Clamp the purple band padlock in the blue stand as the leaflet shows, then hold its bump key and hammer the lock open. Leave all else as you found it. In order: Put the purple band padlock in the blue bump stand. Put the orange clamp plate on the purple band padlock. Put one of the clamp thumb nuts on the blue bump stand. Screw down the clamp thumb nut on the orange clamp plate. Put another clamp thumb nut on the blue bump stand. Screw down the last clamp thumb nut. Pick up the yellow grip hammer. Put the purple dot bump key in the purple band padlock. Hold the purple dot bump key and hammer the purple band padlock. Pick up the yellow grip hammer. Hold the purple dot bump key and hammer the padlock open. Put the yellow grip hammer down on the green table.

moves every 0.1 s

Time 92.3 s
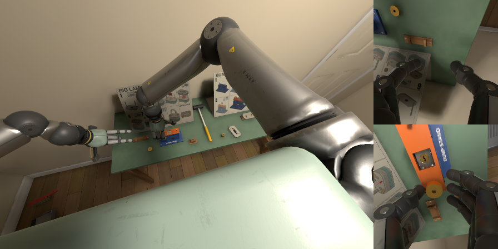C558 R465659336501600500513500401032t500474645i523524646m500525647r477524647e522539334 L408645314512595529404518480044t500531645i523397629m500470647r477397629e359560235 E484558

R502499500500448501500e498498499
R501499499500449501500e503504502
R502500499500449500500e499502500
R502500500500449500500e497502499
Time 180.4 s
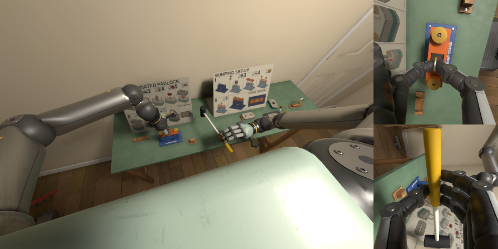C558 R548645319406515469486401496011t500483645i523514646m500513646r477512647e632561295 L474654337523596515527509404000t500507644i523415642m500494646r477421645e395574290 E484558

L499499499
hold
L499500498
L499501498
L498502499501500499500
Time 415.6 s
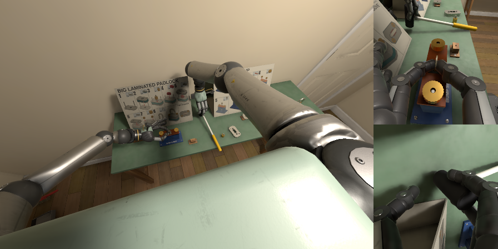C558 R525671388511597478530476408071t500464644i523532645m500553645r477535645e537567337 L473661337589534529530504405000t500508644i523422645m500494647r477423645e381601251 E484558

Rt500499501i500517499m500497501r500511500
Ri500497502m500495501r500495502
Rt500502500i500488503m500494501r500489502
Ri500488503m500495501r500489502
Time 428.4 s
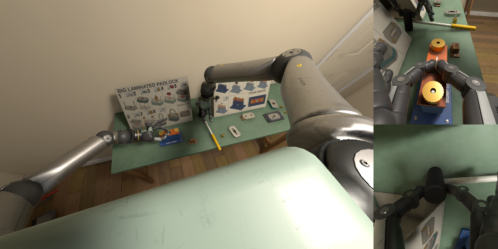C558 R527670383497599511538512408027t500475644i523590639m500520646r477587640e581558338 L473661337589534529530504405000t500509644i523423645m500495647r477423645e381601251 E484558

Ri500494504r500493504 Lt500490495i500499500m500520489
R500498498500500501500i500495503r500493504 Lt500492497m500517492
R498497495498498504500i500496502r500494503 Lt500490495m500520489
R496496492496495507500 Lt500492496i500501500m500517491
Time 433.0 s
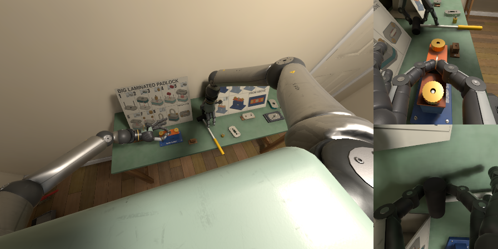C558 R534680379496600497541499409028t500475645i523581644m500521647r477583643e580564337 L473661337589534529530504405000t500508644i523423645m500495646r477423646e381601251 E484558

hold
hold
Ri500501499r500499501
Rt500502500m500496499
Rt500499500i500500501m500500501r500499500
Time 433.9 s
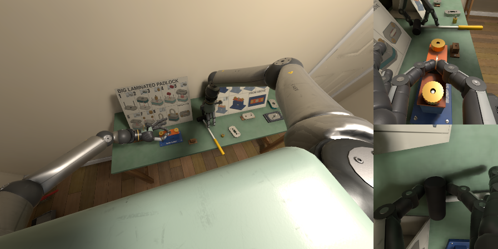C558 R534680379496600497541499409031t500474645i523581644m500523647r477583642e579564337 L473661337589534529530504405000t500509644i523423645m500494646r477423646e381601251 E484558

Rt500494500i500502498m500506500r500502499
Ri500512493m500507500r500508496
Rt500496500i500514492m500505499r500514492
Rt500499500i500513491r500515490
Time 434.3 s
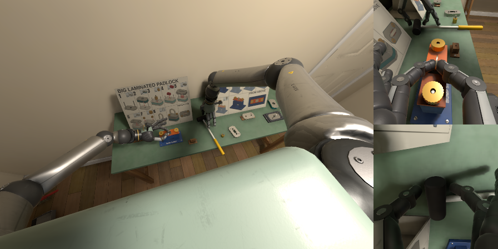C558 R534680379496600497541499409042t500469645i523591638m500529647r477591638e580564337 L473661337589534529530504405000t500509644i523423645m500495646r477423646e381601251 E484558

Ri500509493r500512491
Ri500507494
Ri500508493r500503497
hold
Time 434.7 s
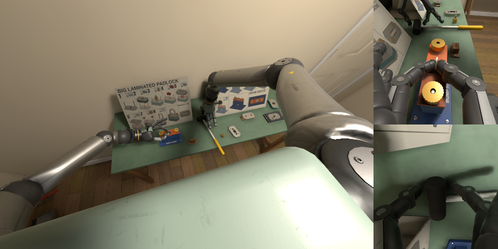C558 R534680379496600497541499409043t500469645i523599632m500530646r477602630e580564337 L473661337589534529530504405000t500509644i523423645m500495646r477423646e381601251 E484558

R500495499
R500488499r500501499e499491502
R500479499
R501474499
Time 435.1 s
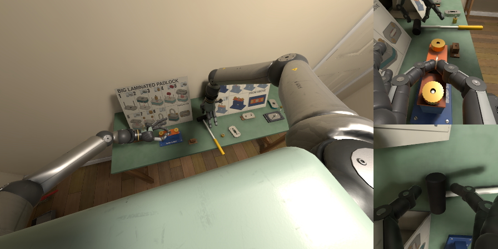C558 R534675379496600498541500409043t500469645i523601631m500530646r477602629e581560337 L473661337589534529530504405000t500509644i523423645m500495646r477423646e381601251 E484558

R501479498
R500490498
hold
Lt500491496m500518491r500500499
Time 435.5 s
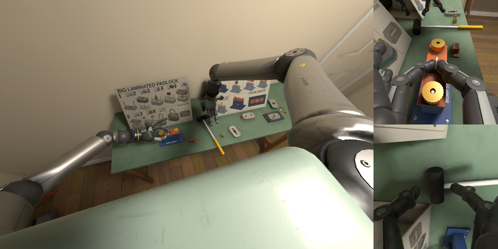C558 R534670379496600498541500409043t500469645i523601631m500530646r477602629e583557337 L473661337589534529530504405000t500509644i523423645m500495646r477423646e381601251 E484558

Lt500492497m500516492
R502498492
R505496482 Lr500499500
R508495471500501500500
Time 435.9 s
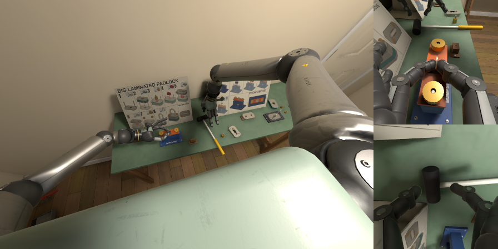C558 R535670376496600497541499409043t500469645i523601631m500530646r477602629e586557336 L473661337589534529530504405000t500509644i523423645m500495646r477423645e381601251 E484558

R509494461500503500500
R510495460500510500500
R511499462500521500500 Lt500490496m500518491
R511502468500529500500 Lt500488495m500521489
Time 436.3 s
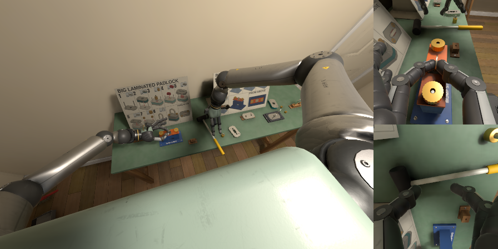C558 R539668360496600499526500403043t500469645i523601631m500530646r477602629e598557331 L473661337589534529530504405000t500509644i523423645m500494646r477422645e381601251 E484558

R509503473500532500500e518505489 Lt500486493m500524486
R508504476500532500500e514503491 Lt500484492m500527484
R508505476499532500500 Lt500483491m500530481
R509504476499532500500 Lt500485492m500528483
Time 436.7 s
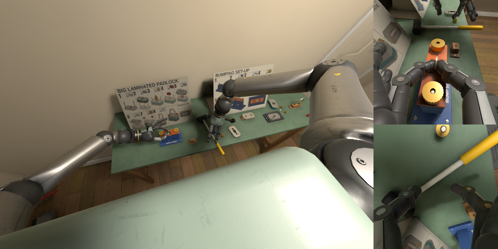C558 R543671349496600501477500403043t500469645i523601631m500530646r477602629e605559326 L473661337589534529530504405000t500508644i523423645m500495646r477422645e381601251 E484558

R509503476500532500500 Lt500490495i500501501m500519490r500502501
R508503477501532500500 Lt500492496m500516492r500501500
R508504478500530500500 Li500500501
R508504480500528500500 Lt500490495m500520489
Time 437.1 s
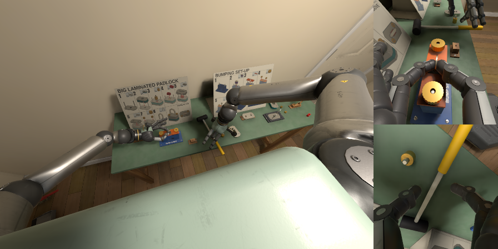C558 R547672339497600503435500424043t500469645i523601631m500530646r477602629e611562321 L473661337589534529530504405000t500509644i523423646m500494646r477424646e381601251 E484558

R506503482500525500500 Lt500492496m500517491
R505502484500521500500e503501497 Lt500491496m500518491
R505502486500518500500 Lt500489495i500500499m500521489r500499500
R504501489500514500500 Lt500486493i500499499m500524486
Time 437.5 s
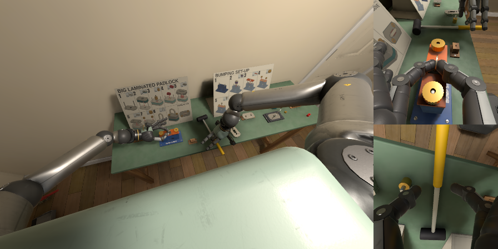C558 R549674333498600504414501449043t500469645i523601631m500530646r477602629e614563319 L473661337589534529530504405000t500509644i523423646m500495646r477423645e381601251 E484558

R503501491500510500500 Lt500488494i500500499m500521488
R501500495500506500500 Lt500492496i500501500m500516492r500501500
R500499497500503500500
Lt500490496i500499500m500519490
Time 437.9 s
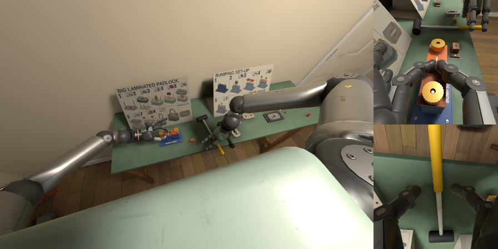C558 R550674331498600505409501459043t500469645i523601631m500530646r477602629e614564318 L473661337589534529530504405000t500509644i523424645m500495646r477423645e381601251 E484558

Lt500487494m500522487r500499500
Lt500492496m500516492
Rt500497501i500501499m500503501r500498501
Rt500487503i500495504m500513503r500491507
Rt500473504i500487509m500525503r500482513
Rt500463500i500481512m500536500r500478514
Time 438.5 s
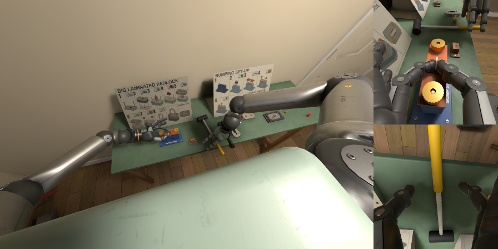C558 R550674331499600505409501459078t500452649i523590640m500548650r477591638e614564318 L473661337589534529530504405000t500509644i523422645m500495646r477422645e381601251 E484558

Rt500467497i500485508r500480511
Ri500493503m500517497
Ri500500499m500509498
Rt500494498
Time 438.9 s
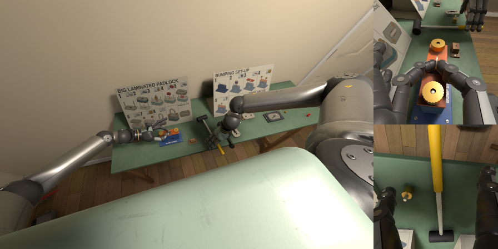C558 R550674331499600505409501459126t500427646i523574648m500572647r477575646e614564318 L473661337589534529530504405000t500509644i523422645m500495646r477422645e381601251 E484558

Rt500498499i500499498m500502499
Rt500502499i500496498m500496499r500495500 Lt500489495m500519490
Rt500507499i500493498m500492499r500492500 Lt500487494m500522488
Rt500509500i500492498m500491500r500490500 Lt500485493m500525485
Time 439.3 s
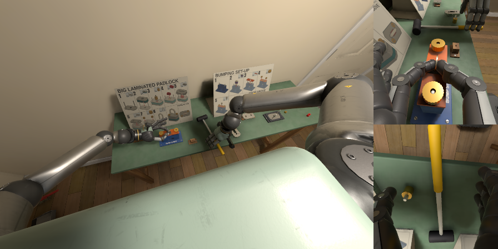C558 R550674331499600505409501459118t500430645i523567647m500567647r477568647e614564318 L473661337589534529530504405000t500508644i523422645m500495646r477422645e381601251 E484558

Rt500510500i500491499m500490500r500490500 Lt500487494i500501500m500523487
Rt500509500i500490500m500490500r500490500 Lt500492497m500516492r500501500
Rt500508500i500490500m500489500r500490500
Rt500507500i500489500m500489500r500489500 Lt500491496m500518491
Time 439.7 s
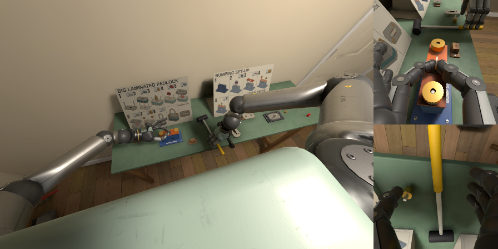C558 R550674331499600505409501459096t500440645i523555647m500554647r477555647e614564318 L473661337589534529530504405000t500509644i523423645m500495646r477423645e381601251 E484558

Rt500506500i500489500m500489500r500489500 Lt500488495i500499500m500521489r500499500
Rt500507499i500489500m500489500r500488500 Lt500486493m500524486
Rt500508499i500489500m500489500r500488500 Lt500484492m500527484
Rt500508500i500489500m500489500r500488500 Lt500486493m500524486
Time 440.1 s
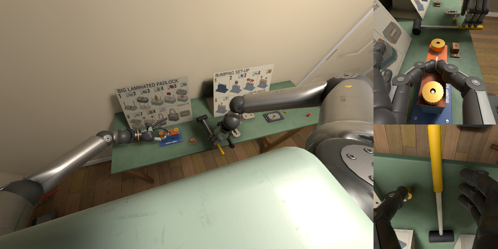C558 R550674331499600505409501459075t500448645i523542647m500541647r477541647e614564318 L473661337589534529530504405000t500508644i523422645m500495646r477422645e381601251 E484558

Rt500509500i500488500m500488500r500489500 Lt500492496i500502501m500516492r500502500
Rt500510500i500488500m500488500r500489500 Li500501500r500501500
Rt500510500i500488500m500488500r500488500
Rt500510500i500495500m500495500r500495500 Lt500489495i500499500m500519490r500499500
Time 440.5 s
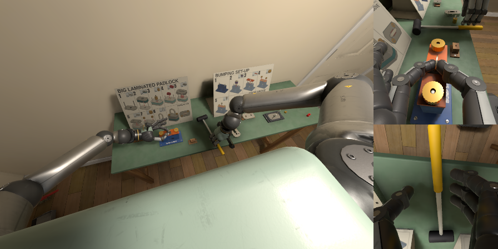C558 R550674331499600505409501459051t500458645i523528647m500527647r477528647e614564318 L473661337589534529530504405000t500509644i523423645m500495646r477423645e381601251 E484558

Rt500510500i500495500m500495500r500495500 Lt500492496i500499500m500516492
Rt500511500i500497500r500497500
Rt500512500m500498500 Lt500489495m500519490
Rt500506499i500496499m500496499r500496499 Lt500487494m500522488
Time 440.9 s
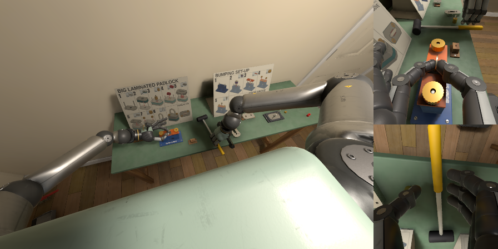C558 R550674331499600505409501459036t500470645i523525647m500524647r477524647e614564318 L473661337589534529530504405000t500509644i523422645m500495646r477423645e381601251 E484558

Rt500501500i500499500m500499500r500499500 Lt500492496m500516492
Rt500502500m500501500
Rt500505499i500499500m500499500r500499500
Rt500511497i500495499m500496499r500495499 Lt500489495m500519490
Rt500501500i500501500m500501500r500501500 Lt500491496m500516492
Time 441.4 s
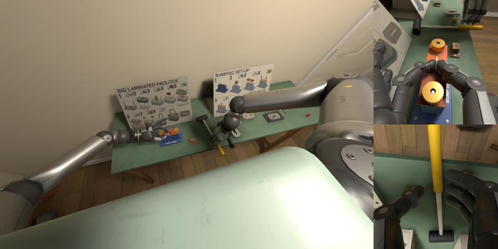C558 R550674331499600505409501459028t500475644i523522646m500522646r477522646e614564318 L473661337589534529530504405000t500509644i523422645m500495646r477423645e381601251 E484558

R501496499t500499501
R501490499
R500490499
Lt500490496m500518491
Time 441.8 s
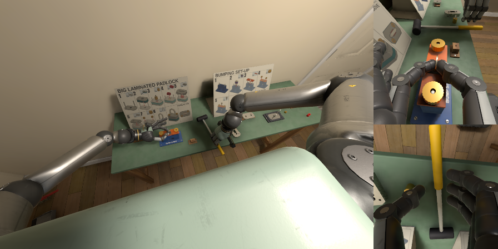C558 R550671331498600505409500459031t500475645i523524646m500524646r477524646e615562317 L473661337589534529530504405000t500509644i523422645m500495646r477423645e381601251 E484558

Lt500488495m500521489
Lt500486493m500524486
Lt500484492m500527484
Lt500486493m500524486
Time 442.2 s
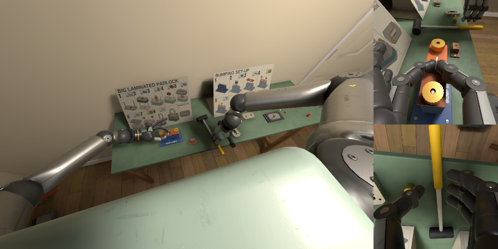C558 R550671331499600505409500459031t500475645i523524646m500524646r477524646e615562317 L473661337589534529530504405000t500508644i523422645m500495646r477423645e381601251 E484558

R500501498t500502500i500498500m500498500r500498500 Lt500492496i500502500m500516492r500501500
R500509497t500503499i500499500m500499500r500499500 Li500501500
R499517497500501500500t500507498i500497499m500497499r500497499
R499520496t500501500i500501500m500501500r500501500 Lt500490496i500499500m500518491r500499500
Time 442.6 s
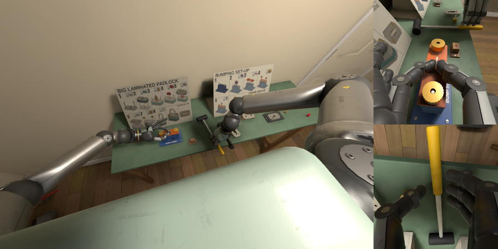C558 R550676330499600504409500459026t500478644i523522646m500522646r477522646e614565318 L473661337589534529530504405000t500509644i523424645m500495646r477424646e381601251 E484558

R500519497t500503500i500498500m500498500r500498500
R500516497t500498501i500500501m500500501r500500501 Lt500488495i500499500m500521489
R500511498t500501500i500499500 Lt500491496m500516492
Rt500498500 Lt500492496
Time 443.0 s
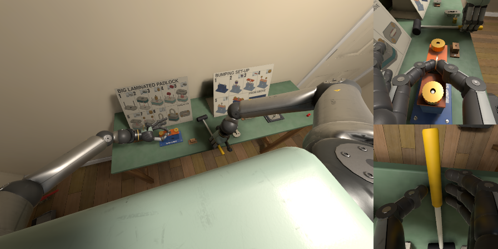C558 R550683329499600504409500460026t500478645i523522646m500522647r477522647e612568318 L473661337589534529530504405000t500509644i523422645m500495647r477423646e381601251 E484558

Rm500499500r500499500 Lt500491496m500518491
R501500499 Lt500492496m500516492
hold
Rt500501501i500499501m500498500r500498500
Rt500504501i500496501m500495500r500495500
Rt500504500i500496500m500495500r500495500
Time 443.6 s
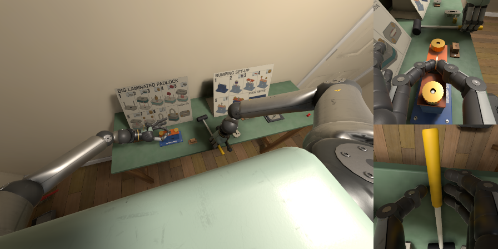C558 R550682329498600504409500460022t500479645i523521647m500519647r477519647e613568318 L473661337589534529530504405000t500509644i523422645m500495647r477423646e381601252 E484558

Rt500505500i500495500m500495500r500495500
Rt500506500i500494500m500494500r500494500
Rm500495500r500494500
Rt500501500i500495500m500499500r500499500
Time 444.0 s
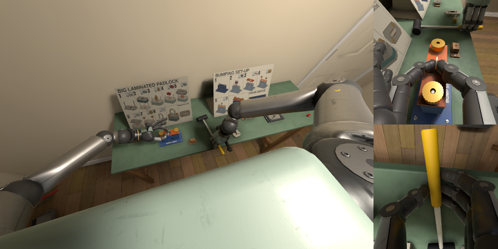C558 R550682329498600504409500460015t500482646i523516647m500515647r477515648e613568318 L473661337589534529530504405000t500509644i523422645m500495647r477423646e381601252 E484558

Ri500494499
Rt500500499i500494500
Rt500507497i500498499m500495498r500494498
Rt500517494i500494498m500491497r500490497
Rt500524489i500490495m500487495r500487495
Rt500524488i500489495m500487495r500487495
Rt500523489r500486495
R500500499i500489496
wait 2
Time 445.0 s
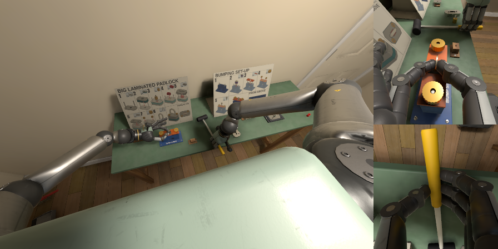C558 R550683329499600504409500459012t500484645i523514646m500514647r477514647e613568318 L473661337589534529530504405000t500509644i523422645m500495647r477423646e381601252 E484558

R495500507500502500500
R489499516500504500500
R483499525500506501500e480500516 Lt500489495m500519489
R480498529499507501500 Lt500487494m500523487
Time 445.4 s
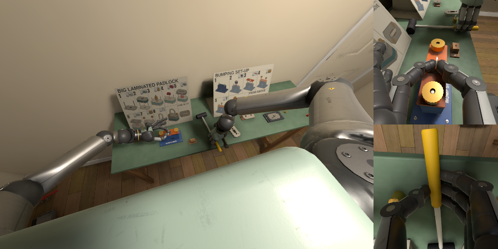C558 R546682336498600504407500464012t500484645i523514646m500514647r477514647e608568322 L472661337589534529530504405000t500509644i523422645m500495646r477423646e381601252 E484558

R477498533499507500500 Lt500485493m500525485
R477498534499508502500 Lt500486494i500501500m500523487
R483497529498507508500 Lt500492496m500516492r500501500
R492496519497504514500
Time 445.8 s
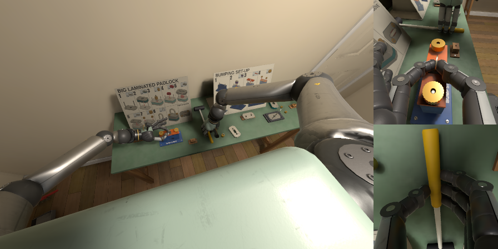C558 R537682349494600502403494475012t500484645i523514646m500514647r477514647e601569327 L473661337589534529530504405000t500509644i523423645m500495646r477423646e382601251 E484558

R500495509497501518500
R506496503497500520500 Lr500499500
R508496501497499520500
R508496501496499520500 Lt500490496i500499500m500517491
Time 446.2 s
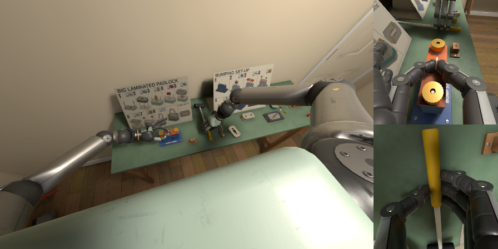C558 R537680352467594497409467477012t500484645i523514646m500514647r477514647e611569319 L472661337589534529530504405000t500509644i523423645m500495646r477423646e381601251 E484558

R507496501496499520500 Lt500488495m500521489
R506496501496499520500 Lt500486493m500524486
R508495501495499520500 Lt500484492m500527484
R508495501494500519500 Lt500489495i500501500m500519490
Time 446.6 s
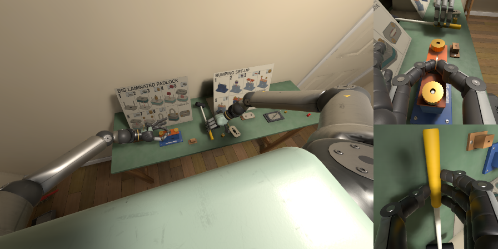C558 R539678353440580490423440479012t500484645i523514646m500514647r477513647e617570313 L473661337589534529530504405000t500508644i523422645m500495646r477423646e381601251 E484558

R507494501493500519500 Lt500492496m500516492
R507493500492500519500 Lt500490495m500519490
R507493500492500518500 Lt500487494m500522487
R507492501492500518500 Lt500485493i500499500m500525485
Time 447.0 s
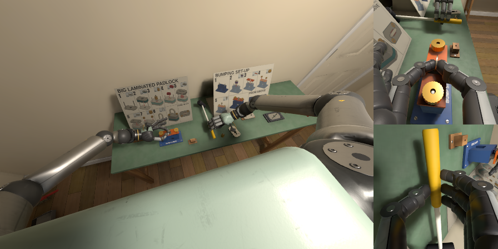C558 R542675354421559482443419487012t500484645i523514646m500514647r477514647e617575312 L473661337589534529530504405000t500509644i523423645m500495646r477423646e381601251 E484558

R506491501491500518500 Lt500486494m500523487
R506490500490501517500 Lt500492496i500501500m500516492
R505489501489501517500 Lt500490495i500501500m500519490
R506488501489501517500 Lt500487494m500522488
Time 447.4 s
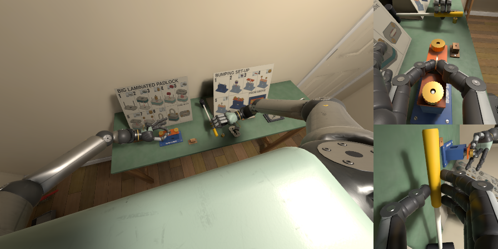C558 R545671355409533476465406501012t500484645i523514646m500514647r477514647e611582313 L472661337589534529530504405000t500509644i523424645m500495646r477423646e381601251 E484558

R505486501490502517500 Lt500485492i500499500m500525485
R505483498491502517500 Lt500487494m500522488
R505478489494501516500 Lt500485492m500525485
R505475479498500514500 Lt500491496i500501501m500517491r500501500
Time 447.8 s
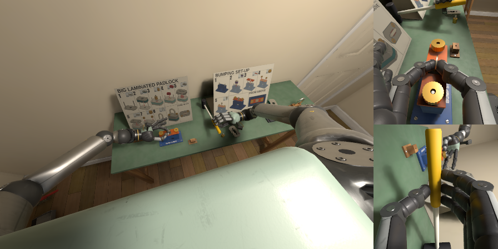C558 R547663353403507476489402514012t500484645i523515647m500514647r477513647e608590311 L473661337589534529530504405000t500508644i523422645m500495646r477423646e381601251 E484558

R505475467502499509500t500522490i500487495m500486495r500487494 Lt500490495i500501500m500519490
R504477459504498505500 Lt500492496m500516492
R503479459505497503500 Lt500491496m500517491r500499499
R502481462506497502500 Lt500488495i500499500m500521489
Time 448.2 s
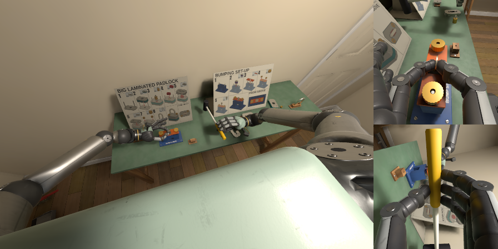C558 R549654338404499473498401511012t500484645i523515647m500513647r477512647e621584301 L472661337589534529530504405000t500509644i523424645m500495646r477424646e381601251 E484558

R501483466506497501500 Lt500486493m500524486
R501486470504498501500 Lt500484492i500499500m500527484
R501488475503498501500 Lt500482490m500530481
R501489478503498501500 Lt500480489m500532478
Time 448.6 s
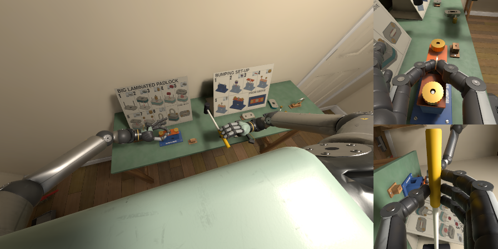C558 R550648326405499470499400505012t500484645i523515647m500513647r477512646e629576294 L472661337589534529530504405000t500508644i523422645m500495646r477423645e381601252 E484558

R501491482503499501500
R501493486503499501500
R500495492502499501500 Lm500532479
R499498497 Lt500486493i500501500m500525485r500501501
